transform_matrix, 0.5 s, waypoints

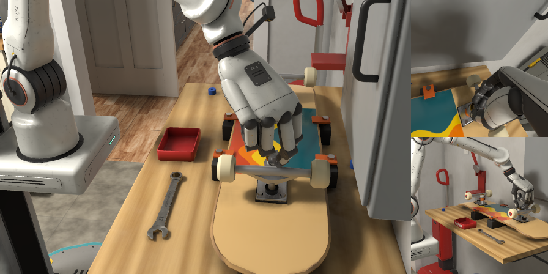R 641 -197 141, 3 17 -99, 66 -74 -10, 13, tips 22 49 177, 34 83 178, 9 83 178, -14 57 93, -30 55 84. Base. Camera 647 -902 573, -16 85 -50, 99 16 -4
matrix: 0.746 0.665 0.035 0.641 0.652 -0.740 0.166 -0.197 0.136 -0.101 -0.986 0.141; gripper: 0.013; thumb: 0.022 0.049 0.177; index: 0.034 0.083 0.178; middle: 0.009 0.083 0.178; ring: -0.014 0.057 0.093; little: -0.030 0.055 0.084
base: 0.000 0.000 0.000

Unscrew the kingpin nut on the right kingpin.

matrix: 0.491 0.870 0.048 0.640 0.851 -0.491 0.187 -0.196 0.186 -0.051 -0.981 0.140; gripper: 0.000; thumb: 0.022 0.058 0.175; index: 0.033 0.079 0.177; middle: 0.009 0.078 0.176; ring: -0.014 0.057 0.090; little: -0.030 0.056 0.081
